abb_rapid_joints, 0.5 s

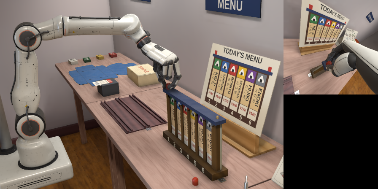R joints 5 3 95 -50 66 38, 635 -138 248, 3 -2 -100, 65 -76 4, 9, tips 22 52 176, 35 83 178, 9 80 176, -15 61 79, -31 60 72. Torso joints 380. Base. Camera 27 -1364 732, 34 87 -36, 92 -39 -8
MoveAbsJ [5.5,2.7,94.5,-49.6,66.3,37.9], vmax, fine, tool0;
g_MoveTo 8.6;
Set_thumb [22.0,51.7,175.6];
Set_index [35.4,83.1,177.9];
Set_middle [9.0,80.2,176.3];
Set_ring [-14.7,61.0,79.3];
Set_little [-31.4,59.7,71.8];
Set_torso [380.4];
Set_base [0.0,0.0,0.0];

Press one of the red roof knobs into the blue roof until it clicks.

MoveAbsJ [5.5,3.1,92.7,-49.6,68.7,35.9], vmax, fine, tool0;
g_MoveTo 0.0;
Set_thumb [22.6,63.8,171.7];
Set_index [32.7,75.7,175.3];
Set_middle [8.7,75.2,174.9];
Set_ring [-14.7,61.9,78.3];
Set_little [-30.8,59.7,71.7];
Set_base [0.2,0.1,0.0];
